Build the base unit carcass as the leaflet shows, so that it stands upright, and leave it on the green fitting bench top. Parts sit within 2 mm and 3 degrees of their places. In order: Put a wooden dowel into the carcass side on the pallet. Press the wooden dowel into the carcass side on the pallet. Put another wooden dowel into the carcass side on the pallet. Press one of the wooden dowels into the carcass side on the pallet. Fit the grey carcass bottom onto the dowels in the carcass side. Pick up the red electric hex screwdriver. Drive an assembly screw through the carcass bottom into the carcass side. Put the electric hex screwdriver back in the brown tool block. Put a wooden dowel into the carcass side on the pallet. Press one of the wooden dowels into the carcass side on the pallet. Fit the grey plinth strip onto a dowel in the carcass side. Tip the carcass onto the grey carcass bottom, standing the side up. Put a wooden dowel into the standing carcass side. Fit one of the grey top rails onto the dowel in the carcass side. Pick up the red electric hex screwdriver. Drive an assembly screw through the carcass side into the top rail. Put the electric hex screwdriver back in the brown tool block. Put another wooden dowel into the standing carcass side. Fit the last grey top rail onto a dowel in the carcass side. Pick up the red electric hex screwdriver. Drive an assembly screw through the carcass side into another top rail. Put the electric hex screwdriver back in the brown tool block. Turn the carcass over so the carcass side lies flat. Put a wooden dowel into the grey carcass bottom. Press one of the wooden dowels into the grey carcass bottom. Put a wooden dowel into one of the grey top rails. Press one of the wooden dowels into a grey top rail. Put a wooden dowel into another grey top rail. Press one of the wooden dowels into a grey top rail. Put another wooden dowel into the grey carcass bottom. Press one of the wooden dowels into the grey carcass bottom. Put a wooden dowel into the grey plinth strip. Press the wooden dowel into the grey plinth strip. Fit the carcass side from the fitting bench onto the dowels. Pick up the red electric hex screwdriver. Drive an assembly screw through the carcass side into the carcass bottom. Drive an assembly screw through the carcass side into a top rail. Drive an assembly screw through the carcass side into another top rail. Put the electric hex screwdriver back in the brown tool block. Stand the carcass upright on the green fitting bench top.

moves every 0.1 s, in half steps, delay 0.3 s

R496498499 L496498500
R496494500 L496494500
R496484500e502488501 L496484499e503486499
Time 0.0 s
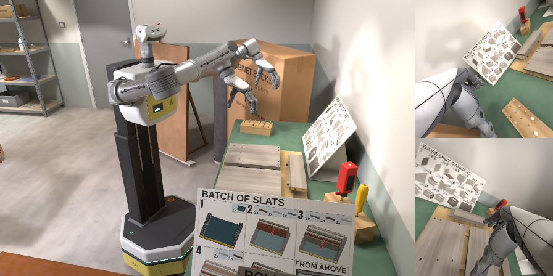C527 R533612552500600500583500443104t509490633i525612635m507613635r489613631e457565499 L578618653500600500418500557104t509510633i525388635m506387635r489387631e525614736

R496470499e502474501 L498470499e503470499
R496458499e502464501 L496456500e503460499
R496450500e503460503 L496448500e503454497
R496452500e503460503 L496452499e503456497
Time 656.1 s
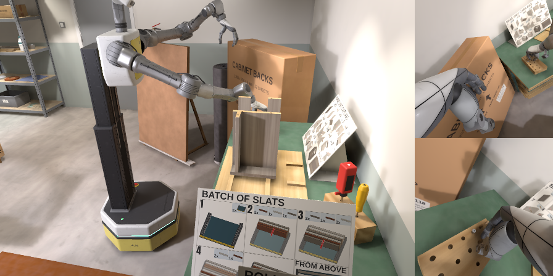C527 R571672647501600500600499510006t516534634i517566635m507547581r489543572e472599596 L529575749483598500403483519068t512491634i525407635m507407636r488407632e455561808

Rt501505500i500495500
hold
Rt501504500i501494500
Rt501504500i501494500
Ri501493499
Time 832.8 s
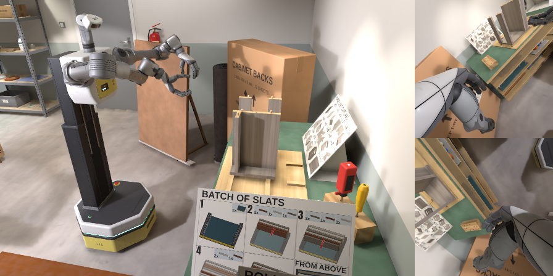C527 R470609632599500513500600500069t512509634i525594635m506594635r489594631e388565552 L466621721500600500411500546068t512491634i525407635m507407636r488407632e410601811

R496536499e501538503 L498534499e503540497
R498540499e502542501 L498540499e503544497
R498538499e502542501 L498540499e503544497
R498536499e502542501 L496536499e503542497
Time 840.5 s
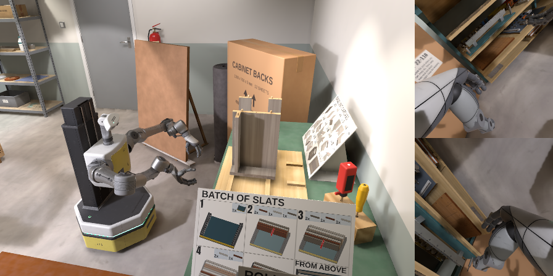C527 R470757632599500513500600500069t512509634i525594635m506594635r489594631e388711552 L465769721500600500411500546068t512491634i525407635m507407636r488407632e410748811

R498540499e502542501 L500540500e501542498
R498534499e500538500 L498534499e503540499
R498534499e500540500 L498534499e503540499
R500534500e500540500 L498534499e503540499
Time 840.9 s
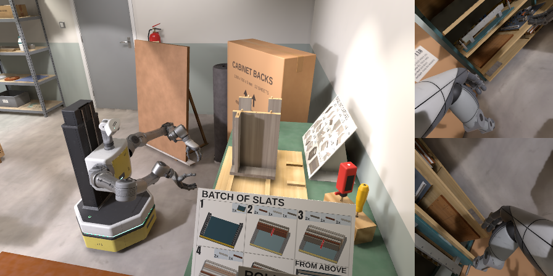C527 R470766632599500513500600500069t512509634i525594635m506594635r489594631e388720552 L466778721500600500411500546068t512491634i525407635m507407636r488407632e410757811

R500530500e499536502 L498528499e503538497
R498524499e497528501 L500522500e503530497
R498516499e500520500 L500516500e503522499
R498510499 L498510499
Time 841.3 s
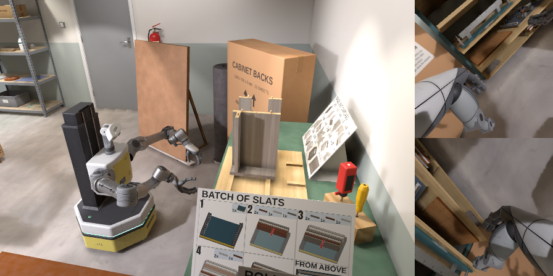C527 R470774632599500513500600500069t512509634i525594635m506594635r489594631e388729552 L465786721500600500411500546068t512491634i525407635m507407636r488407632e410765810

L498504499
hold
hold
L498500499
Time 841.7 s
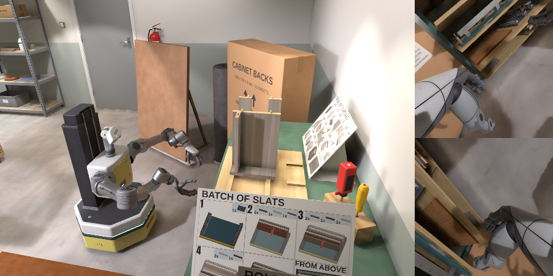C527 R470776632599500513500600500069t512509634i525594635m506594635r489594631e388731552 L465788721500600500411500546068t512491634i525407635m507407636r488407632e410768810

hold
R500502500
R502524507
R507552516500498500500
R511578521
R511594526500498500500
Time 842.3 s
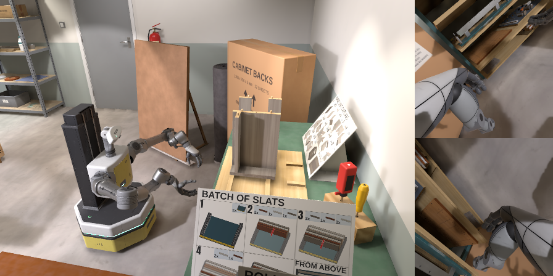C527 R470777633599500513500600500069t512509634i525594635m506594635r489594631e389733552 L465788721500600500411500546068t512491634i525407635m507407636r488407632e410768810

R513600528500498500500
R512602530500496500500
R512602530
R512602530500496500500
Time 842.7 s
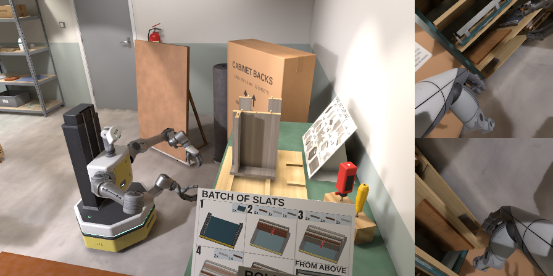C527 R473795638599500515500600500069t512509634i525594635m506594635r489594631e397748557 L465788721500600500411500546068t512491634i525407635m507407636r488407632e410768810

R512602530
R511602528500496500500
R513602528
R512602530502496501500
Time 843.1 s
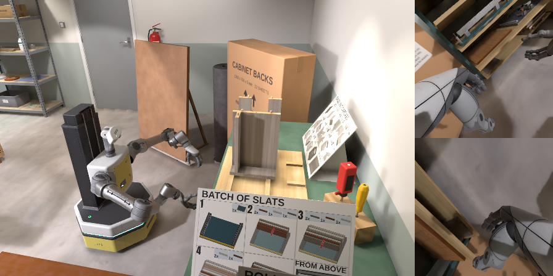C527 R476818645599500517500600500069t512509634i525594635m506594635r489594631e403767564 L465788721500600500411500546068t512491634i525407635m507407636r488407632e410768810

R512602530
R513602528500498500500e504574545
R513596527499496502500
R511588526
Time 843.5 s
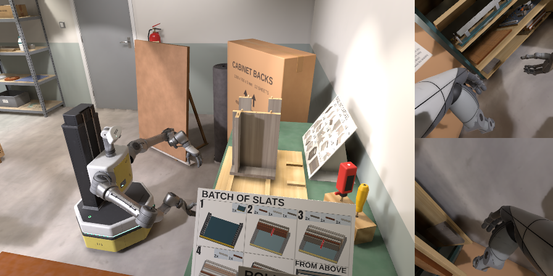C527 R479841652598500519500600501069t512509634i525594635m506594635r489594631e404785572 L465788721500600500411500546068t512491634i525407635m507407636r488407632e410768810

R507568520500498500500
R504546512500498500500
R502522505
R502506501
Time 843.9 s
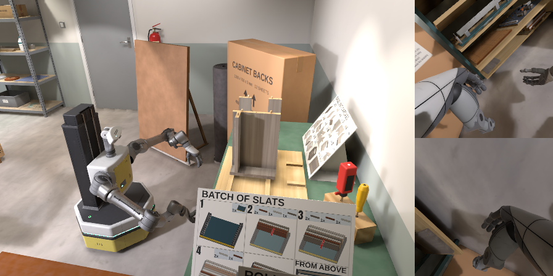C527 R482862658598500521499600500069t512509634i525594635m506594635r489594631e404798581 L465788721500600500411500546068t512491634i525407635m507407636r488407632e410768810

hold
hold
hold
hold
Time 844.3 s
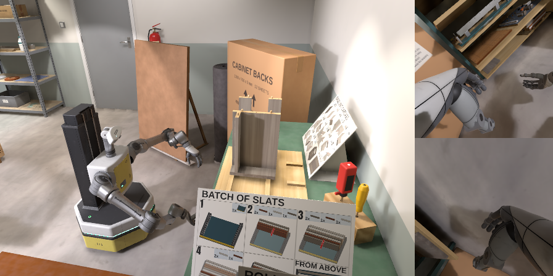C527 R482866659598500521499600500069t512509634i525594635m506594635r489594631e403800582 L465788721500600500411500546068t512491634i525407635m507407636r488407632e410768810

R502498501
R504498501
hold
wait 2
B502500500
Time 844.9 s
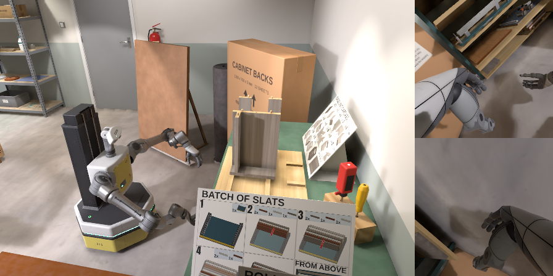C527 R483866659598501521499600500069t512509634i525594635m506594635r489594631e404800583 L465788721500600500411500546068t512491634i525407635m507407636r488407632e410768810

B511501500
B525503500
B538504500
B548505500
B555506500
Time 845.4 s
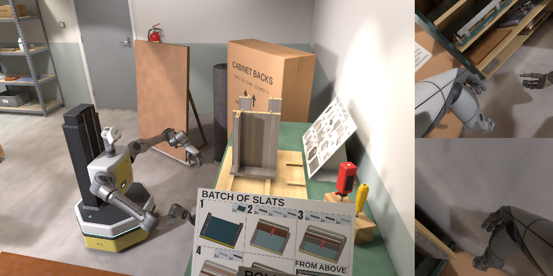C527 R486866659598500521499600500069t512509634i525594635m506594635r489594631e409800582 L469788721500600500411500546068t512491634i525407635m507407636r488407632e415769810

B559506500
B559506500
B555506500
B548505500
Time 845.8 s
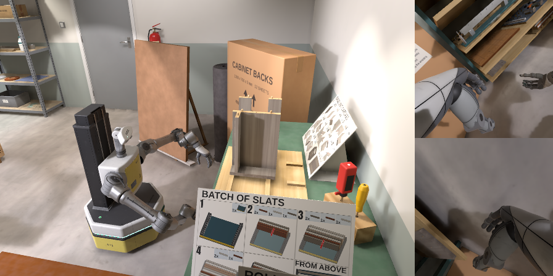C527 R508866657598501521499600500069t512509634i525594635m506594635r489594631e432800579 L491789718500600500411500546068t512491634i525407635m507407636r488407632e439769807

B538504500
B526503500
B512502500
hold
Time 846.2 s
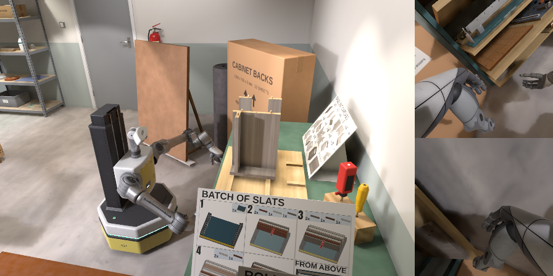C527 R531866654598501521499600500069t512509634i525594635m506594635r489594631e454800577 L514789716500600500411500546068t512491634i525407635m507407636r488407632e460768805

hold
hold
hold
hold
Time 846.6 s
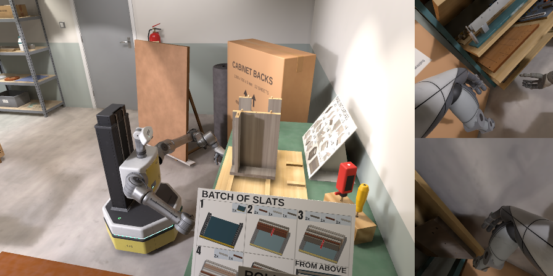C527 R536866654598501521499600500069t512509634i525594635m506594635r489594631e457800577 L518788715500600500411500546068t512491634i525407635m507407636r488407632e463768804

R522506493
R544516487
R555522485
R557522486
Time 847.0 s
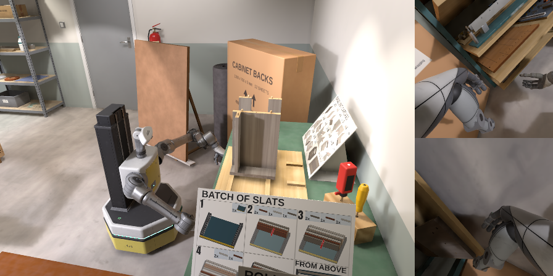C527 R536866654598501521499600500069t512509634i525594635m506594635r489594631e457800577 L518788715500600500411500546068t512491634i525407635m507407636r488407632e463768804

R548516486
R531510491
R515504495498500499500
R504500500
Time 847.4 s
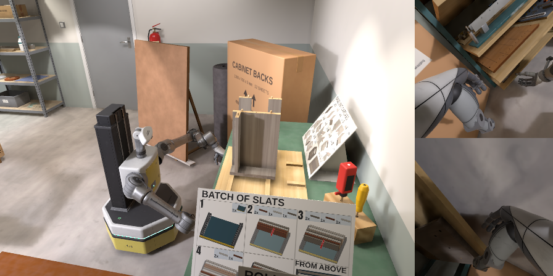C527 R549871650598500521500600500069t512509634i525594635m506594635r489594631e458803582 L518788715500600500411500546068t512491634i525407635m507407636r488407632e463768804

R500498500
hold
R503498499
R523500496
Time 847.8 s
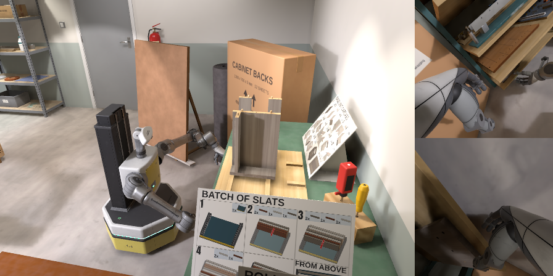C527 R552873649598500521500600500069t512509634i525594635m506594635r489594631e458803583 L518788715500600500411500546068t512491634i525407635m507407636r488407632e463768804

R544500491
R554502487
R553502486
R543506489
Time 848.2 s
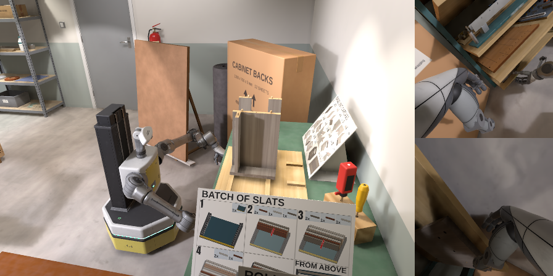C527 R557873649598500521500600500069t512509634i525594635m506594635r489594631e459803586 L518788715500600500411500546068t512491634i525407635m507407636r488407632e463768804

R531512491
R515520495
R503520499
R498512499
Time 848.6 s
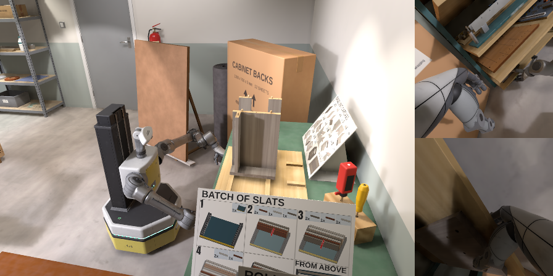C527 R567875646598500521500600500069t512509634i525594635m506594635r489594631e459806592 L518788715500600500411500546068t512491634i525407635m507407636r488407632e463768804

hold
Rt501507500
Rt501508500
Rt501509500
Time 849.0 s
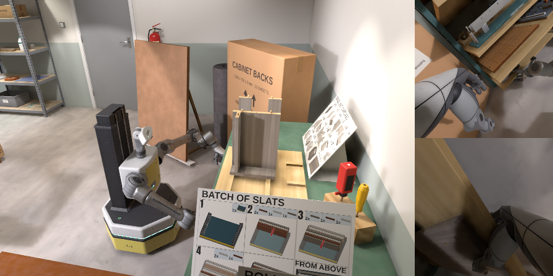C527 R567878646598500521500600499075t511503633i525594635m506594635r489594631e459808594 L518788715500600500411500546068t512491634i525407635m507407636r488407632e463768804

R497506501t502510501
R496508500t502511501
R481508505t502512501
R465508508t502514500
R455506511t503516500
R453504510t503518500
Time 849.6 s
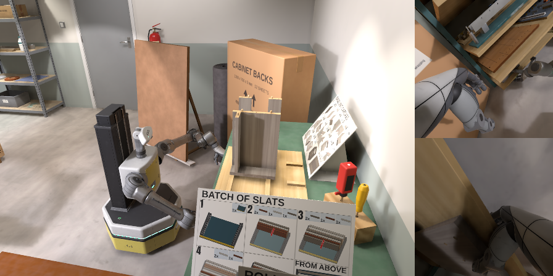C527 R567878646598501521499600499076t511502633i525594635m506594635r489594631e459808594 L518788715500600500411500546068t512491634i525407635m507407636r488407632e463769804

R453506512t503518500
R453506510t503519500
R453506510t503520500
R455506511t503521500
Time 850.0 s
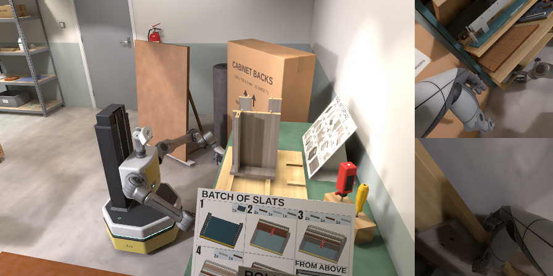C527 R559878648598501521499600500076t511502633i525594635m506594635r489594631e457808588 L518788715500600500411500546068t512491634i525407635m507407636r488407632e463769804

R458508509t504522500
R463508507t504523499
R477508504t504524499
Rt504525499
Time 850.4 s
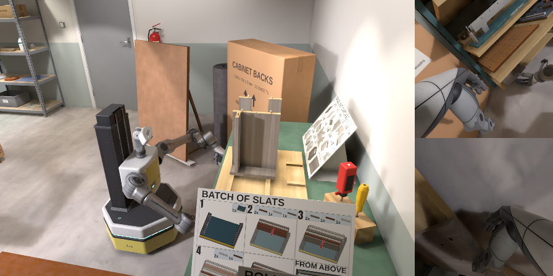C527 R550878650598500521500600500075t511503634i525594635m506594635r489594631e455808584 L518788715500600500411500546068t512491634i525407635m507407636r488407632e463769804

Rt504526499
R492508499
Rt505527498
R494506500t502514500i500497500m500498500r500498500
R496494500t501505500i500494500m500495500r500495500
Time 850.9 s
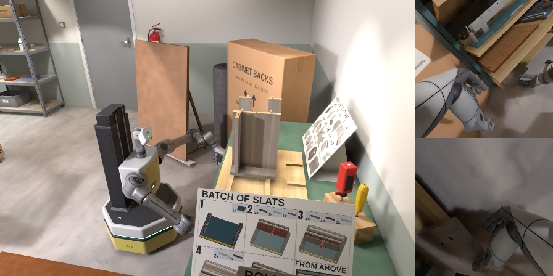C527 R547878651598500521500600500074t511504634i525594635m506594635r489594631e455809583 L518788715500600500411500546068t512491634i525407635m507407636r488407632e463769804

R498480499t500502500
R503470499t500501500i500495500m500495500r500495500
R507466498501500498500i500495500m500495500r500495500
R507470498t500499500i500495500m500495500r500495500
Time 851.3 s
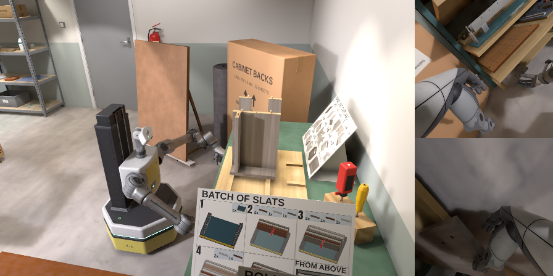C527 R547876651598501521499600500066t511507634i525589635m506590635r489590631e455807582 L518789715500600500411500546068t512491634i525407635m507407636r488407632e463769804

R507476498t500499500i500495500m500495500r500495500
R507484498i500495500m500495500r500495500
R507492498i500496500m500495500r500495500
Ri500496500m500495500r500495500
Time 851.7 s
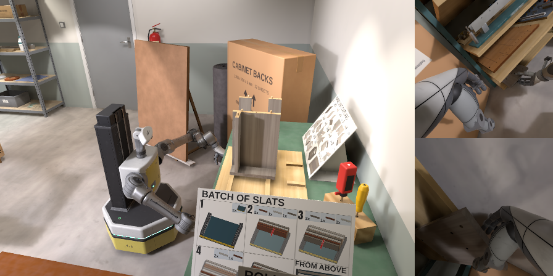C527 R548870650598500521500600500062t511506634i525583635m506584635r489584631e457803581 L518788715500600500411500546068t512491634i525407635m507407636r488407632e463768804

Ri500501500m500495500r500495500
Ri500501500m500495500r500495500
Rm500495500r500495500
Rm500495500r500495500
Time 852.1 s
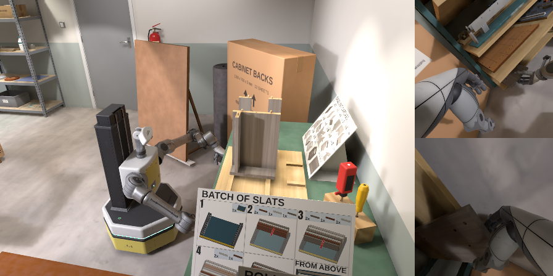C527 R549869650598500521500600500057t511506634i525580635m506578635r489578631e457802581 L518788715500600500411500546068t512491634i525407635m507407636r488407632e463768804

Rm500495500r500495500
Rm500495500r500495500
Rm500495500r500495500
Rm500495500r500495500
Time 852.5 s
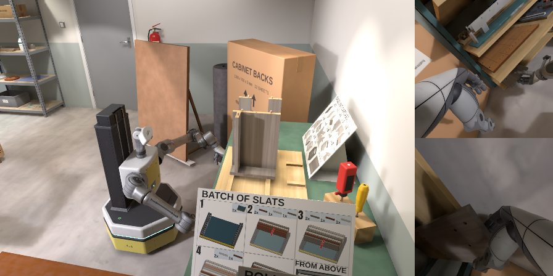C527 R549869650598500521500600500055t511506634i525581635m506572635r489572631e457802581 L518788715500600500411500546068t512491634i525407635m507407636r488407632e463768804

Rm500495500r500495500
Rm500495500r500494500
Rt501504500m500499500r500497500
Rt501518499i500493499m500497498r500503499
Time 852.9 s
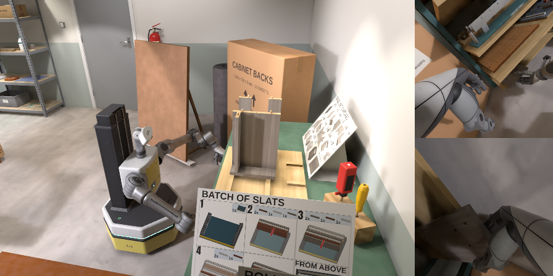C527 R549869650598500521500600500052t511506634i525581635m506566635r489566632e457802581 L518788715500600500411500546068t512491634i525407635m507407636r488407632e463768804

Rt503536495i499483497m500492496r500504499
Rt505551485i498473492m499486493
Rt504543483i498473491m499486493r500498499
Rt503535483i498471489m499480492r500493498
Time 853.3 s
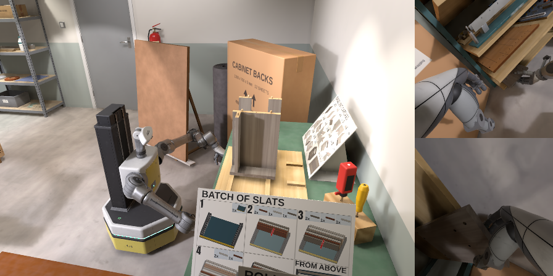C527 R549870650598500521500600500032t514523633i525578635m506564635r489566631e457802581 L518789715500600500411500546068t512491634i525407635m507407636r488407632e463768804

Rt503535482i497469488m500477491
Rt503536482i496468488m499476491r500495499
R502492488t504538480
R501490487t505539479i489471488m500480489r500496499
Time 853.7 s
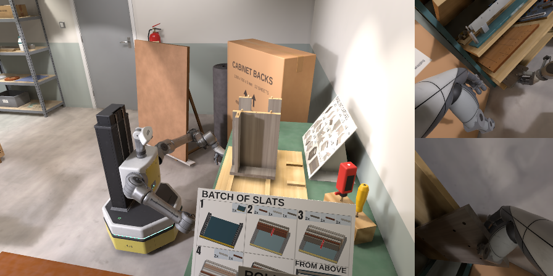C527 R548870652598501522499600501015t516535631i531572635m507561636r489563630e457802581 L518789715500600500411500546068t512491634i525407635m507407636r488407632e463768805

R494490498t504539479m499479488
R492490499t504539479
R493490495t504539479r500496499
R491490495t504539479
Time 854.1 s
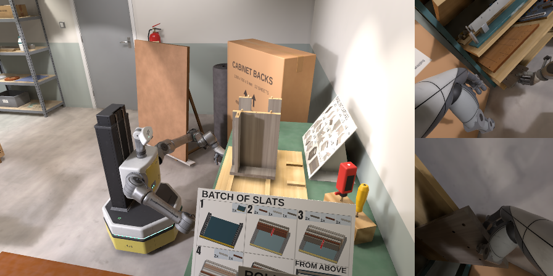C527 R548870652598502522498600501015t516534632i535571636m506559637r489561630e457802581 L518789715500600500411500546068t512491634i525407635m507407636r488407632e463768805

Rt504539479
Rt504539479r500495498
Rt504539479
Rt504539479
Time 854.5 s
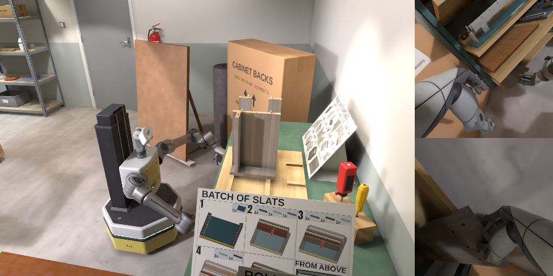C527 R547870651598501522499600501015t516534632i535571636m508560637r489561630e457803580 L518789715500600500411500546068t512491634i525407635m507407636r488407632e463768804

Rt504539479
Rt504539479
Rt504539479
Rt504539479
Rt504536481i487473488m497480489r500496499
Rt502529487i487477491m498482491r500497499
Rt501522492i489481493m498485493r500498500
R494496500t500516495i496498500m500486494
R493500502t499513496i499500500
R492496503t499511496i499501500m500487494
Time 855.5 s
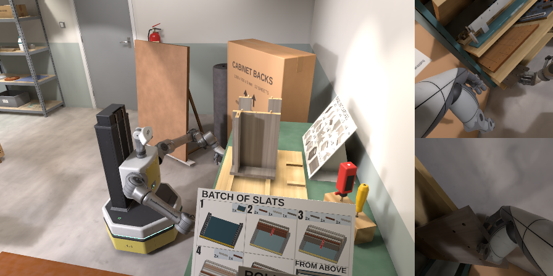C527 R546869651598500522499600500010t516534632i525561633m502560637r488560630e457802579 L518788715500600500411500546068t512491634i525407635m507407636r488407632e463768804

R492496503t499510497i500501500m499488494
R493496502t498508497i500502500
R494496500t498507498i500498500m499489495r500499500e503496499
R496496500t499513497i499492499m499485495
